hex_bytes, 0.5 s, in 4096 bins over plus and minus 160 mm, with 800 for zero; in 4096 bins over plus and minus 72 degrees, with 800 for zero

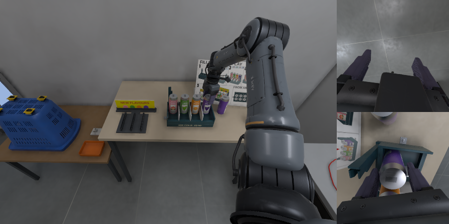R 241 577 693, 0 100 0, 29 0 -96, 61. L -451 776 -82, 0 100 0, 34 0 94, 94. Base. Head -70 45. Camera 1522, 0 71 71, 100 0 0

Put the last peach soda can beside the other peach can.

8068026A1800800800590800800800800800800000800800800800800
